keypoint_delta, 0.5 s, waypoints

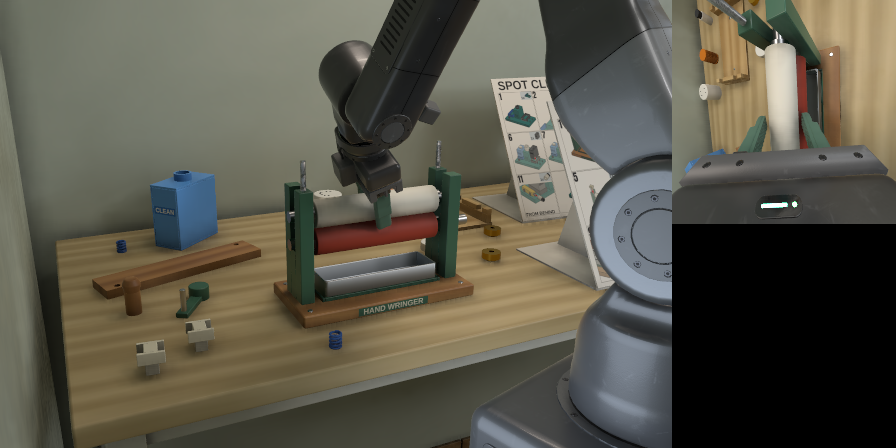R 54 272 900, 13 84 53, 38 45 -81, 50. Base. Camera 1230, 0 32 95, 100 0 0

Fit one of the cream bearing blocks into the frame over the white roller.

R480451433482518484482512470 B500500500
